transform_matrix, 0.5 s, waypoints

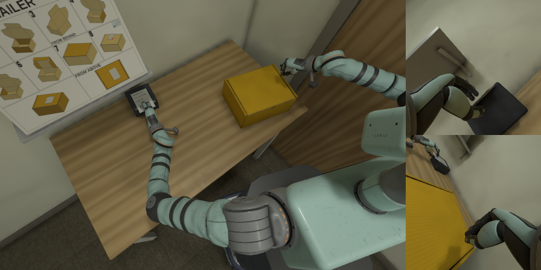R 559 -174 201, 25 3 -97, 77 60 22, 0, tips 12 34 104, 18 42 105, 3 42 105. L 621 426 76, 81 20 -55, -53 -13 -84, 22, tips 13 -22 104, 18 -57 105, 4 -56 105. Base. Camera 66 353 897, 40 -14 -91, -28 -96 3
right matrix: -0.585 0.770 0.253 0.559 0.801 0.598 0.029 -0.174 -0.129 0.220 -0.967 0.201; gripper: 0.000; thumb: 0.012 0.034 0.104; index: 0.018 0.042 0.105; middle: 0.003 0.042 0.105
left matrix: 0.239 -0.530 0.813 0.621 -0.971 -0.132 0.199 0.426 0.002 -0.838 -0.546 0.076; gripper: 0.022; thumb: 0.013 -0.022 0.104; index: 0.018 -0.057 0.105; middle: 0.004 -0.056 0.105
base: 0.000 0.000 0.000

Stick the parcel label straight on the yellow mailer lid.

right matrix: -0.585 0.771 0.253 0.559 0.801 0.598 0.029 -0.174 -0.129 0.220 -0.967 0.201; thumb: 0.013 0.037 0.104; index: 0.018 0.039 0.104; middle: 0.004 0.042 0.104
left matrix: 0.237 -0.531 0.814 0.622 -0.971 -0.131 0.198 0.426 0.002 -0.837 -0.547 0.076; gripper: 0.007; thumb: 0.013 -0.030 0.104; index: 0.018 -0.049 0.105; middle: 0.004 -0.049 0.105
